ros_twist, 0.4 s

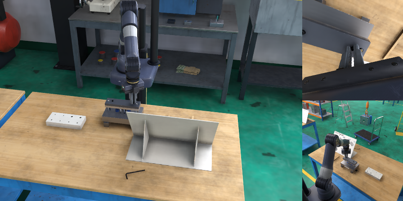R 519 141 965, -1 0 -100, -61 79 0, 8. Base. Camera 1956 488 1969, -82 -14 -56, -18 98 2

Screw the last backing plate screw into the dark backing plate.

twist: {linear: {x: 0.000, y: 0.000, z: 0.000}, angular: {x: 0.00, y: 0.00, z: 0.08}}
gripper: {position: 0.023}
cmd_vel: {linear: {x: 0.000, y: 0.000}, angular: {z: 0.000}}
